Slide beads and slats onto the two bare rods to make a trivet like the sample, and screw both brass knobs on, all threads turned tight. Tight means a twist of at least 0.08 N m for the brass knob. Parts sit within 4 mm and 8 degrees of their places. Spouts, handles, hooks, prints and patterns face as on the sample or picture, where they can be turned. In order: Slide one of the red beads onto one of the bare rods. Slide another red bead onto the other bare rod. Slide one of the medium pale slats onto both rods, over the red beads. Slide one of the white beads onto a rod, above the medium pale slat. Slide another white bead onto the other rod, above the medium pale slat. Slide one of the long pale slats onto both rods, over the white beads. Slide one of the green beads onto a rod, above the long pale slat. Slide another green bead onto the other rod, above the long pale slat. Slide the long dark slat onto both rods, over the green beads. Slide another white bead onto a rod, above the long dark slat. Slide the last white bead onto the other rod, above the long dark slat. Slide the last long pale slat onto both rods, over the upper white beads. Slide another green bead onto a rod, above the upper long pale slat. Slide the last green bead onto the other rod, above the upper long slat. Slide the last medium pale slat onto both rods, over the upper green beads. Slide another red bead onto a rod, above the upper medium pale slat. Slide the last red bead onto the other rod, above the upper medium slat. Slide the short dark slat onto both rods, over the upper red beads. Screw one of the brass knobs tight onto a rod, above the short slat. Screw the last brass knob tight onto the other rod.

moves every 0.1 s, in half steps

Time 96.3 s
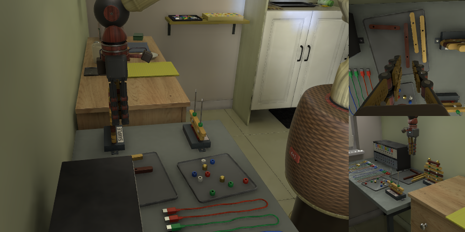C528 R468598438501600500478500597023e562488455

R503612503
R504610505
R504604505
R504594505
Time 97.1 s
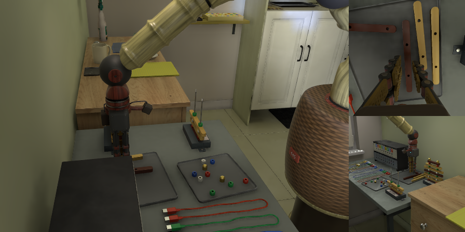C528 R468635438500600500478500597023e554506453

hold
hold
hold
hold
R503496503
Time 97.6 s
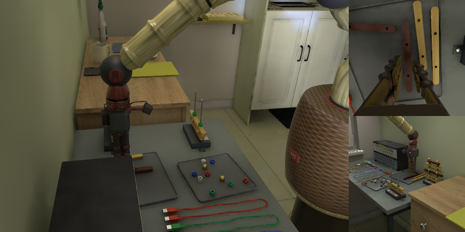C528 R468635438500600500478500597023e554505454

R502496506
hold
hold
hold
R503502500500498500500
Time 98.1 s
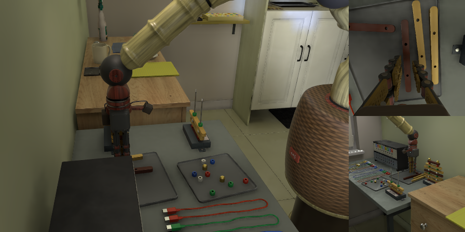C528 R468635439500600500478500597023e554505454

R503506500
R501516502
R501522502
R503526503
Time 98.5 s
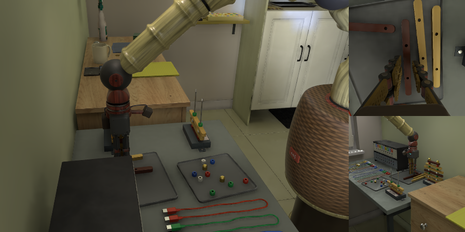C528 R468638438500600500477500597023e553508454

R504524502
R503518503
R501510502
hold
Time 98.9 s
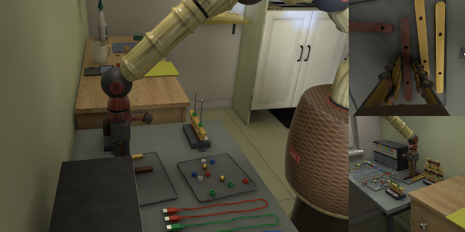C528 R468643439500600500477500597023e551511453

hold
R501496502500498500477
hold
hold
